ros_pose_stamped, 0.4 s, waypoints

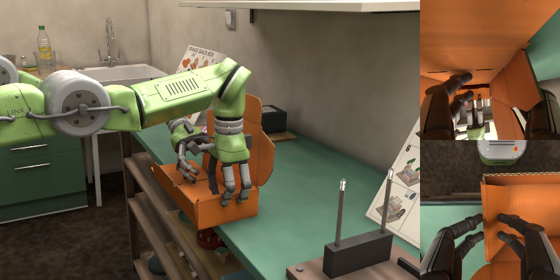R 556 -110 61, -1 0 -100, -2 100 0, 22, tips 19 -18 145, 18 20 144, -18 21 145, -18 -18 145. L 593 100 35, 17 -81 -56, 98 13 11, 62, tips 18 39 147, 18 -39 147, -18 -39 146, -18 39 146. Base. Camera 206 -845 470, 37 87 -32, 92 -39 -1
right_pose: {position: {x: 0.5557, y: -0.1104, z: 0.0614}, orientation: {x: 0.012, y: -1.000, z: -0.002, w: 0.004}}
right_gripper: {position: 0.0219}
right_thumb: {thumb_x: 0.0185, thumb_y: -0.0176, thumb_z: 0.1452}
right_index: {index_x: 0.0184, index_y: 0.0203, index_z: 0.1442}
right_middle: {middle_x: -0.0184, middle_y: 0.0209, middle_z: 0.1447}
right_ring: {ring_x: -0.0184, ring_y: -0.0176, ring_z: 0.1449}
left_pose: {position: {x: 0.5926, y: 0.1001, z: 0.0346}, orientation: {x: 0.599, y: 0.647, z: -0.271, w: 0.385}}
left_gripper: {position: 0.0625}
left_thumb: {thumb_x: 0.0182, thumb_y: 0.0391, thumb_z: 0.1465}
left_index: {index_x: 0.0184, index_y: -0.0394, index_z: 0.1466}
left_middle: {middle_x: -0.0184, middle_y: -0.0386, middle_z: 0.1465}
left_ring: {ring_x: -0.0184, ring_y: 0.0390, ring_z: 0.1463}
base: {forward: 0.0000, left: 0.0000, turn_left: 0.000}

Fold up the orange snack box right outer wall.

right_pose: {position: {x: 0.5572, y: -0.1124, z: 0.0672}, orientation: {x: 0.011, y: -1.000, z: -0.002, w: 0.003}}
right_gripper: {position: 0.0004}
right_thumb: {thumb_x: 0.0185, thumb_y: -0.0041, thumb_z: 0.1414}
right_index: {index_x: 0.0184, index_y: 0.0087, index_z: 0.1415}
right_middle: {middle_x: -0.0184, middle_y: 0.0101, middle_z: 0.1418}
right_ring: {ring_x: -0.0184, ring_y: 0.0000, ring_z: 0.1391}
left_pose: {position: {x: 0.5903, y: 0.0991, z: 0.0260}, orientation: {x: 0.603, y: 0.646, z: -0.265, w: 0.387}}
left_gripper: {position: 0.0668}
left_thumb: {thumb_x: 0.0192, thumb_y: 0.0390, thumb_z: 0.1475}
left_index: {index_x: 0.0184, index_y: -0.0450, index_z: 0.1480}
left_middle: {middle_x: -0.0184, middle_y: -0.0389, middle_z: 0.1465}
left_ring: {ring_x: -0.0184, ring_y: 0.0371, ring_z: 0.1468}
base: {forward: -0.0001, left: 0.0001, turn_left: 0.000}
